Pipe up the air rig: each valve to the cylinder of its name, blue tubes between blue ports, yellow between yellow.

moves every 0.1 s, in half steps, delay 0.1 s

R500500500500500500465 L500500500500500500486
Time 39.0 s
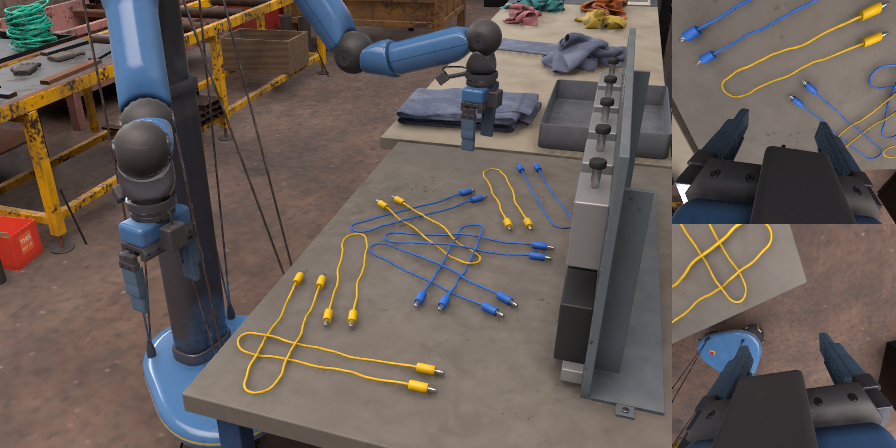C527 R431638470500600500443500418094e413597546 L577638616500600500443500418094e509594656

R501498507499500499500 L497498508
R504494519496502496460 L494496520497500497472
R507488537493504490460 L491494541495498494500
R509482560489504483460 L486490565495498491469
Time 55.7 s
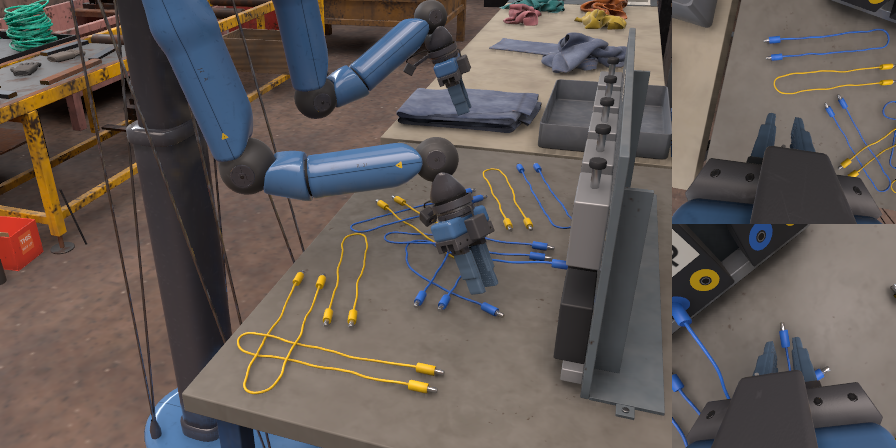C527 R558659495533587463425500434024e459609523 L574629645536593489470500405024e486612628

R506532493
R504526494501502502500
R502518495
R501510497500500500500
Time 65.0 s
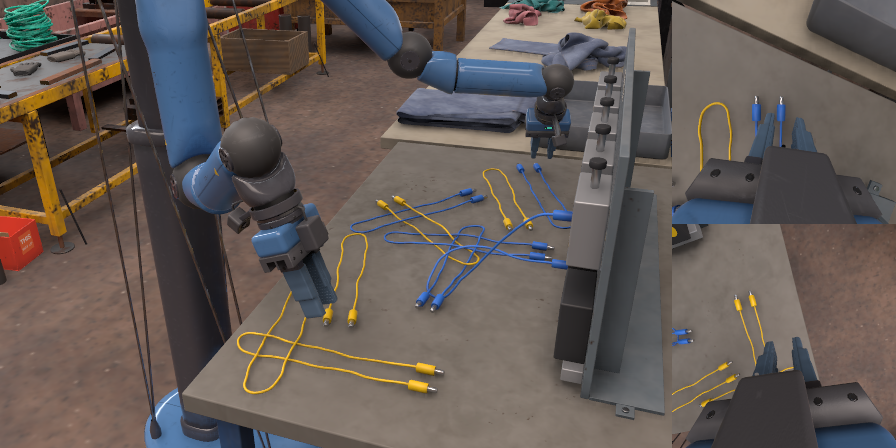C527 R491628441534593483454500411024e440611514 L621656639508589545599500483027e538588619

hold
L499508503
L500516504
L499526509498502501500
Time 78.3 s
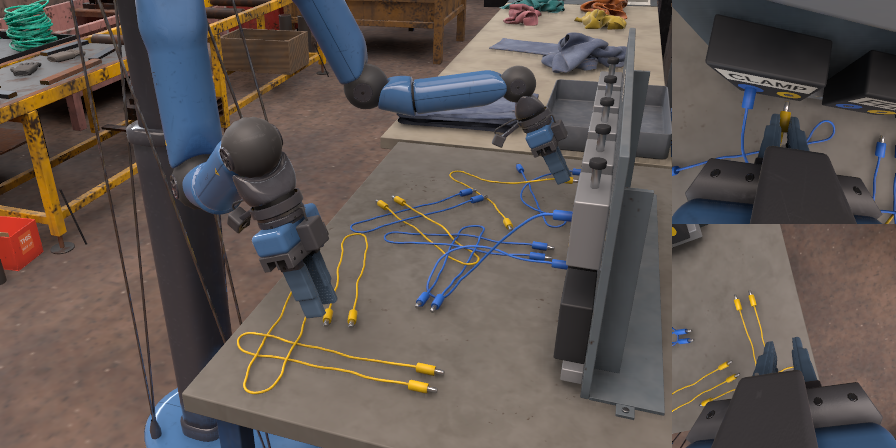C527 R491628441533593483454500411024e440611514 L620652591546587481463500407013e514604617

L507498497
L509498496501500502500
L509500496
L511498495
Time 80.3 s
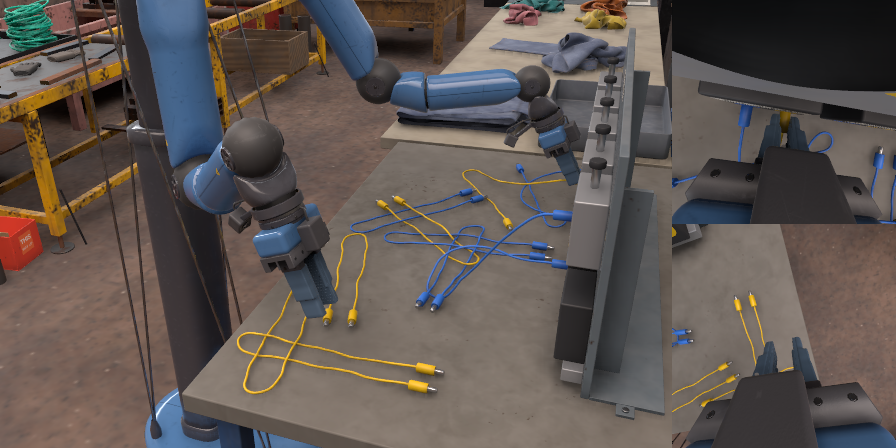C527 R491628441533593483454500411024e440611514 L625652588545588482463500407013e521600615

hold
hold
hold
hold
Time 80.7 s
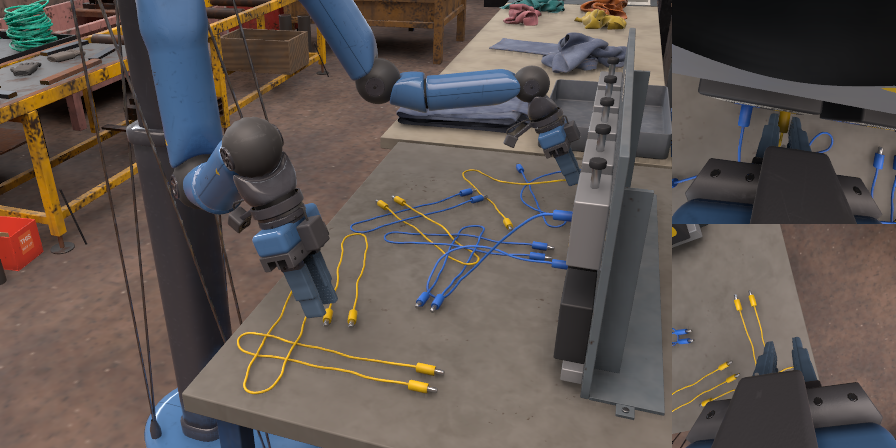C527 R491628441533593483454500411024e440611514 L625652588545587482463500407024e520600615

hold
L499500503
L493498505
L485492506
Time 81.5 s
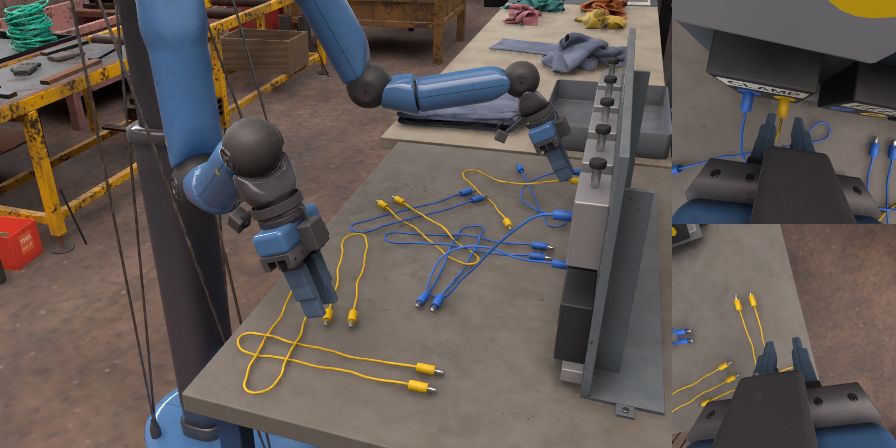C527 R491628441533593483454500411024e440611514 L619649589545587482463500407024e514603616

L447494440
L448506426500502500500
L448514422
L448518420
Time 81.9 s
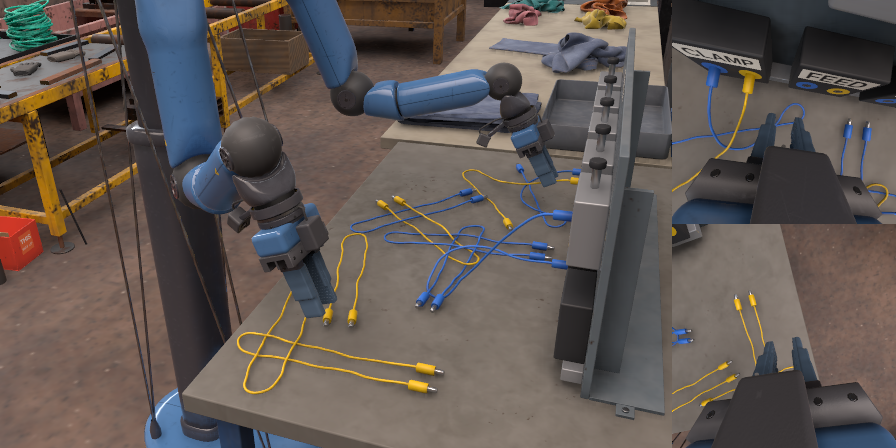C527 R491628441533593483454500411024e440611514 L607647577545587482462500407024e506607614

L448518420
L450518419
L455518417
L463518416
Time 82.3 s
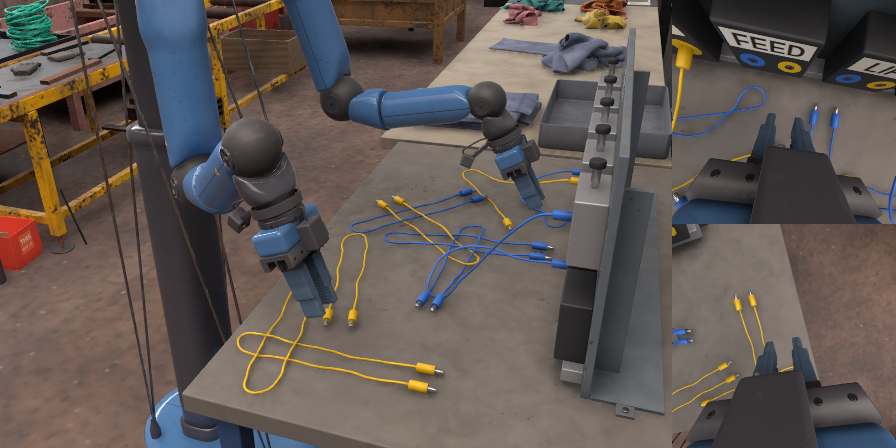C527 R491628441533593483454500411024e440611514 L596652558545587482462500408024e501608610

L473516418499498498500
L480514426499496498500
L487508447
L493504468498498501500
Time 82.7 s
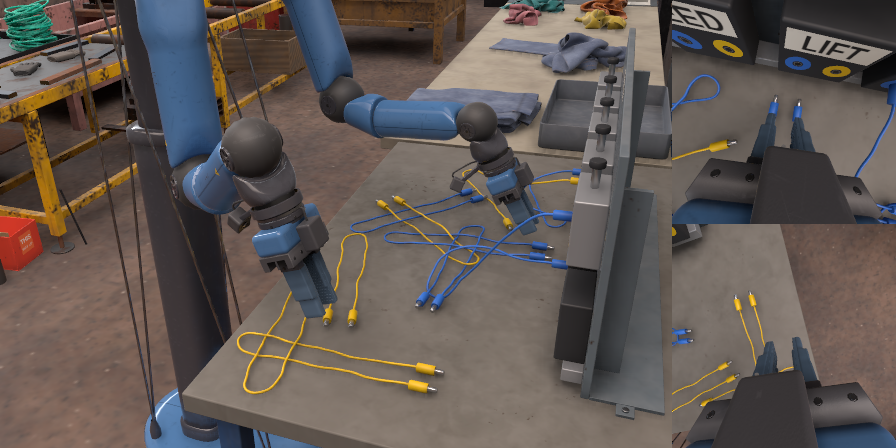C527 R491628441533593483454500411024e440611514 L589655540547587483464501407024e501606603

L498502486
L498500496
hold
hold
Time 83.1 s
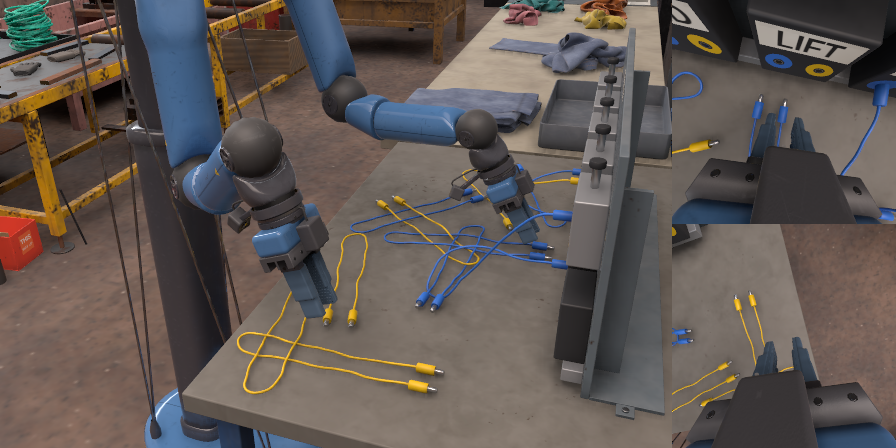C527 R491628441533593483454500411024e440611514 L588656536546587482465500406024e502605600

L503508501
L504516500
L508526499
L510534498
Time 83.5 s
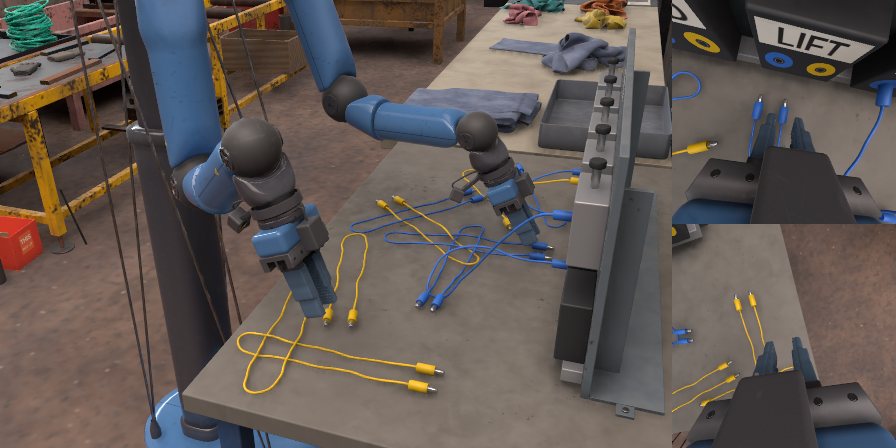C527 R491628441533593483454500411024e440611514 L589658536546587482464500407024e502605600

L507534497501500502500
L506528498
L504518498
L502508499
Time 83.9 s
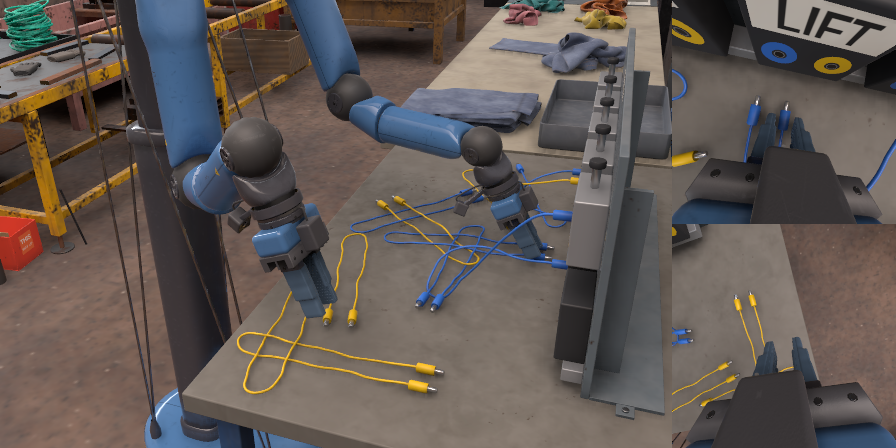C527 R491628441533593483454500411024e440611514 L591666535546587483465500407024e505604598

L500504500
L500500500
hold
L500500500500500500476
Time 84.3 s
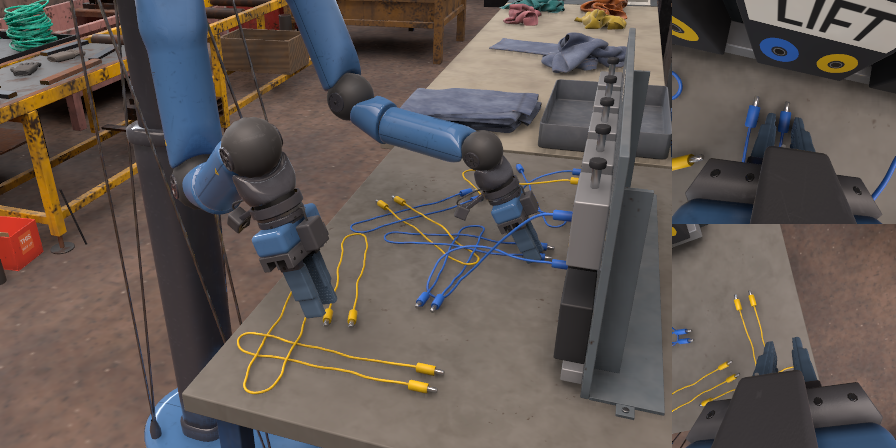C527 R491628441533593483454500411024e440611514 L591667535546587483465500407024e505603598

hold
hold
hold
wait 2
L500498500
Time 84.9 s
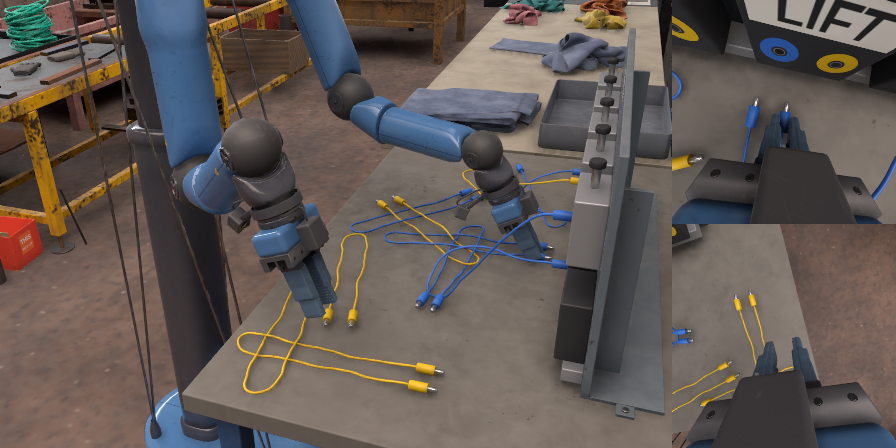C527 R491628441533593483454500411024e440611514 L591667535546587483464500407013e505603598

L498492501
L497484503
L495472513
L494464526
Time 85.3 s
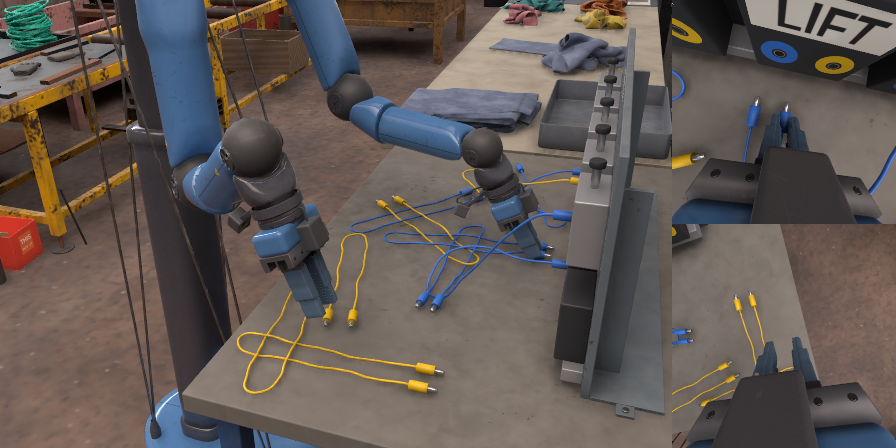C527 R491628441533593483454500411024e440611514 L590664536546587483464500407013e504604600

L500464548500502500500
L508466568500504500500
L519474583
L530480589500502500500
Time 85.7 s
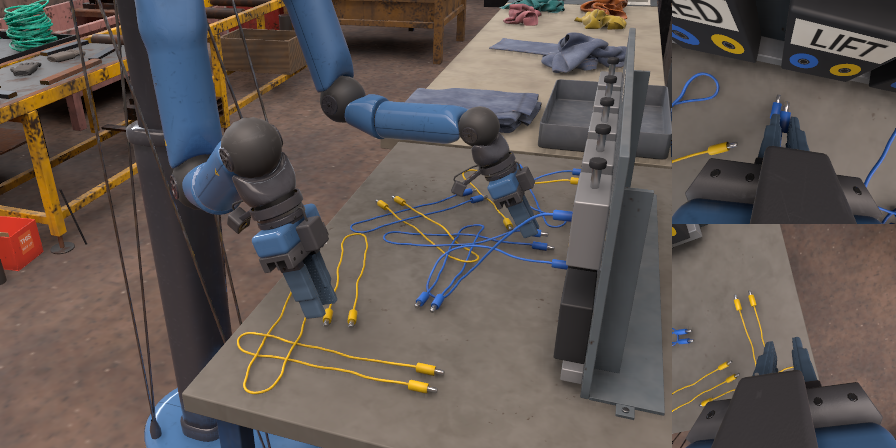C527 R491628441533593483454500411024e440611514 L591657545545587482463500407013e501607605

L538484588
L542486582499500498500
L549488566
L550492549
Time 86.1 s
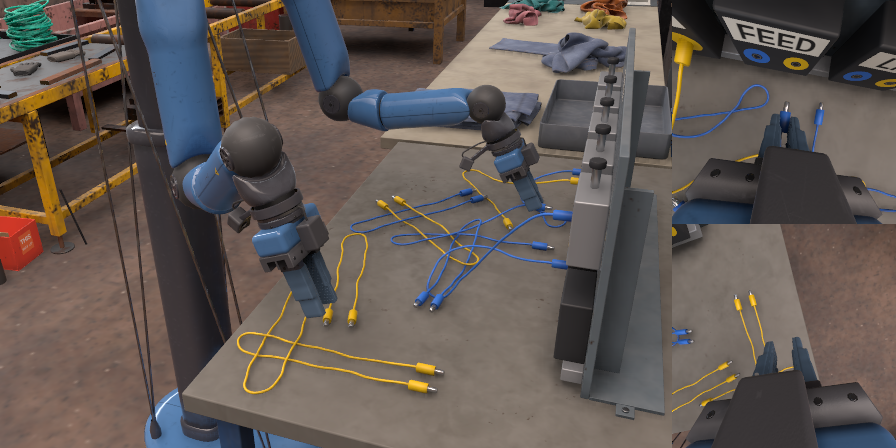C527 R491628441533593483454500411024e440611514 L599653565546587481462499408013e501608612

L548494523
L541498505
L528498495
L517498495
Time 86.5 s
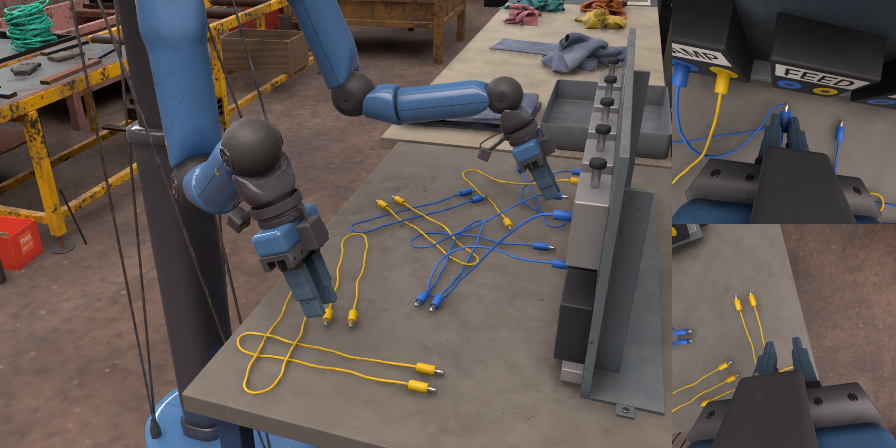C527 R491628441533593483454500411024e440611514 L609652571546587481462500407013e508606612

L507498497
hold
hold
hold
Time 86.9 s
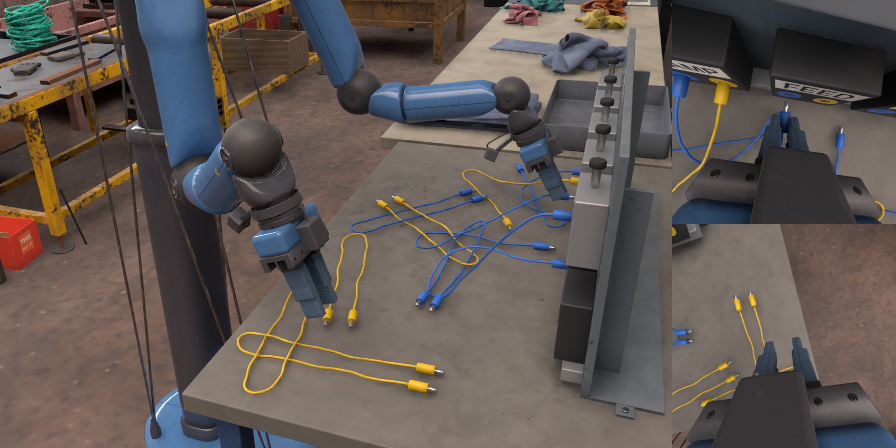C527 R491628441533593483454500411024e440611514 L612652570546587481462500407013e510605611

hold
L505500496
L508498494502500504500
L511498495
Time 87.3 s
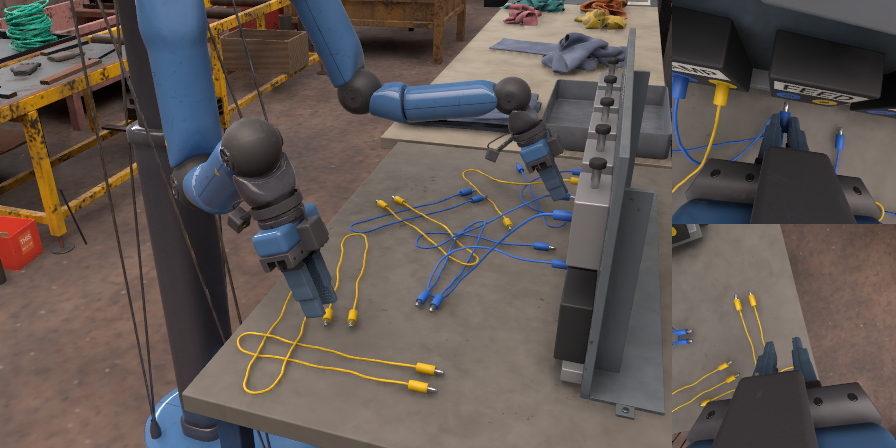C527 R491628441533593483454500411024e440611514 L612652570546587481462500407013e510604611

L511500495
L511500495
L511500495
L513498495
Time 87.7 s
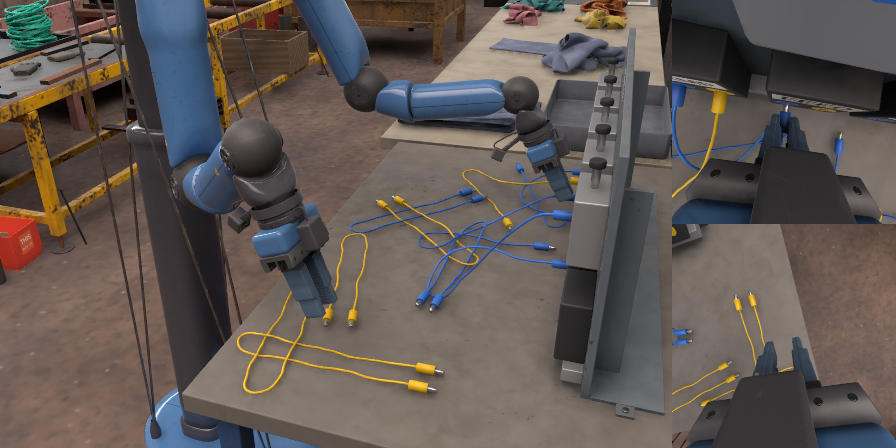C527 R491628441533593483454500411024e440611514 L614652569544588482462500407013e514603609

L517498493
L522498491
L526498489
L530498488
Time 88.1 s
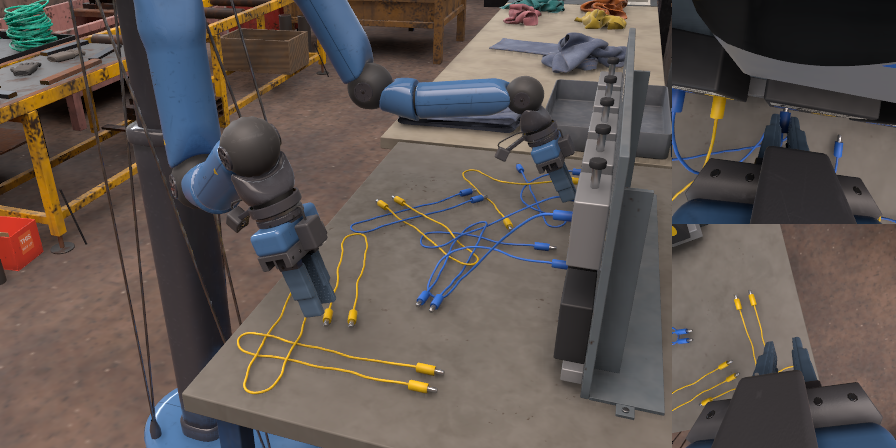C527 R490628441534593483454500411024e440611514 L616652568543588482462500407013e517601608

L533496486
L532496489
hold
L517498493
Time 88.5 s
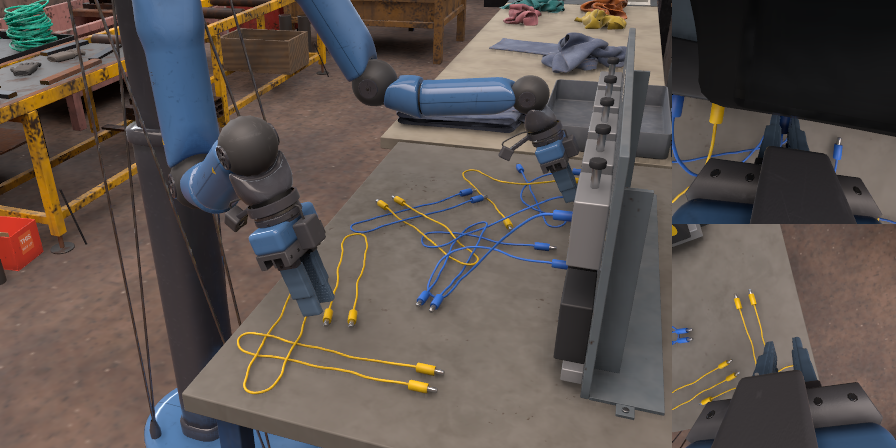C527 R490628441534593483454500411024e440611514 L617652568542589482462499407013e519599607

L507496497
L502498499
L496498502
hold
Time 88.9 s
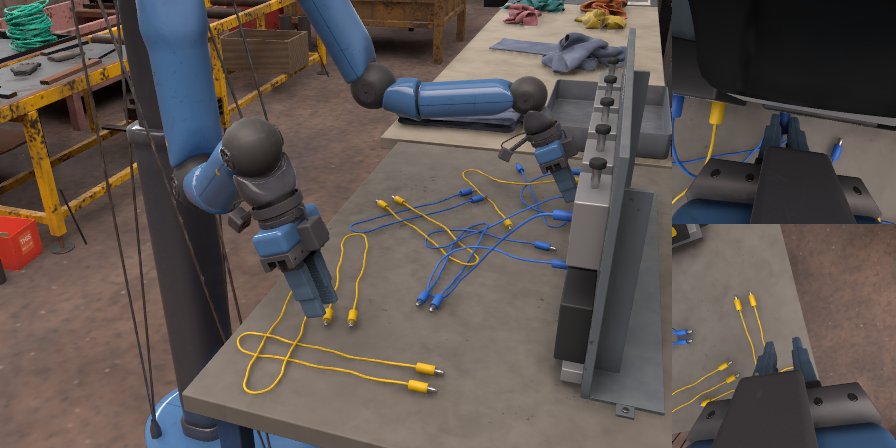C527 R491628441533593483454500411024e440611514 L617652568544588482462500407013e517601608

hold
L496498500499500498511
hold
hold
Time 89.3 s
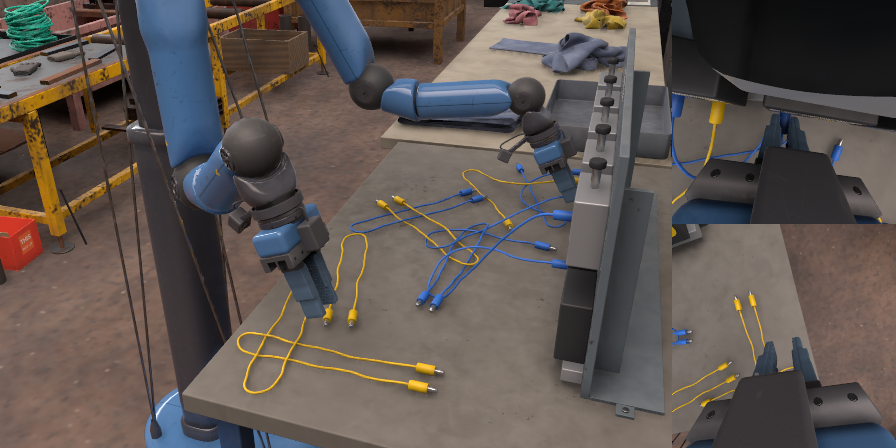C527 R491628441533593483454500411024e440611514 L617652568545587482462500407013e517601608

hold
R499500503500502500500 L496496502
R500504511500508500500 L493496503
R502510521499514498500 L486492508
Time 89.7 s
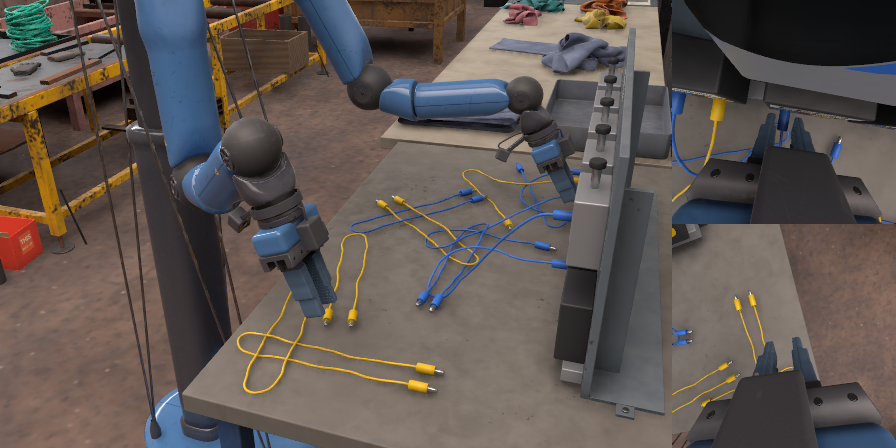C527 R491628441533593483453500412024e440611514 L616651568545587481462500407024e516602608

R503520538497526497500 L473484520
R502528558497536497500 L462476533501500502500
R501534571496544495500 L454472551501498502500
R501538575496550495500 L453472569502498504500
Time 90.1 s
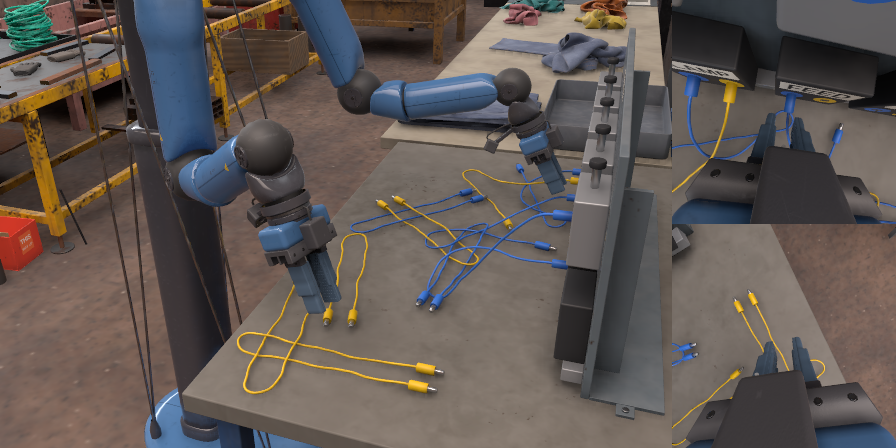C527 R492634451530592474434500425024e435612525 L610647573544588482462500407024e510605611

R501538577496550495500 L454474582502498504500
R501538577497550497500 L455476590502496504500
R501542577497552497500 L456478594502496506500
R500542578494552496500 L458476593504498505500
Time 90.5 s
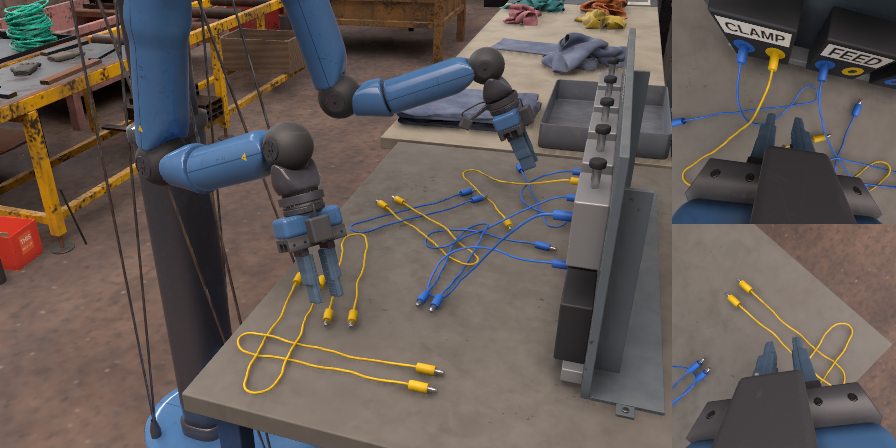C527 R492642469519590461410499456024e420610537 L599642592543589484465500406024e500609618

R500540580494550496500 L458476593503498503500
R500540580497550497500 L457476595502496504500
R498538574497548499500 L457476595502496506500
R499532565496542500500 L456478594502496506500
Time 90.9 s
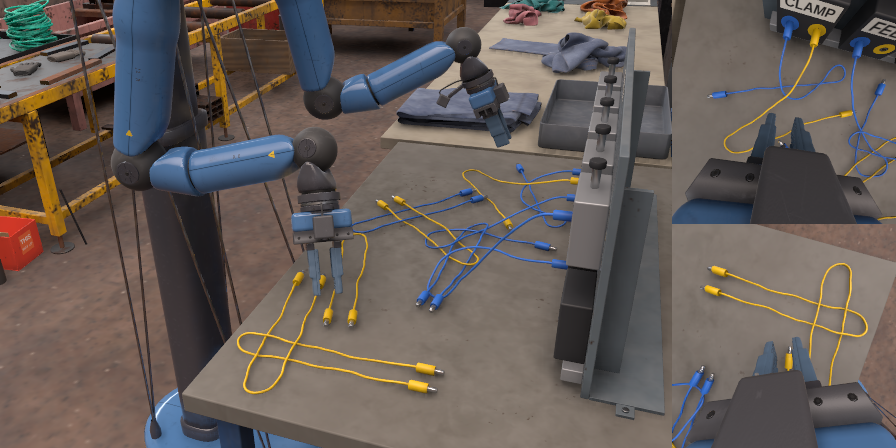C527 R491652488501587451400500497024e412609528 L588635616540591486467500406024e490611624

R501524549497530499500 L456478594502496506500
R501514530500518500500 L458476593
R499506513502510499500 L460478588502498504500
L465480577502496506500
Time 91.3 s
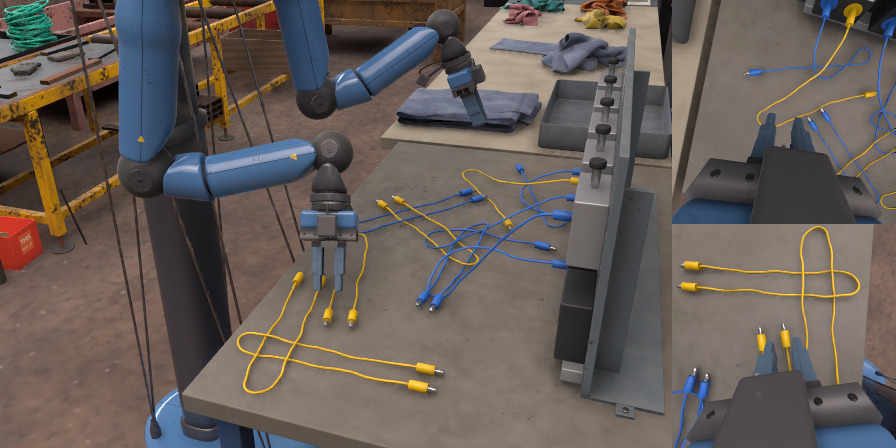C527 R492656495494586449401500512024e415610524 L580631633538592487469500405024e487611626

L475486556
L487490536
L494496518
hold
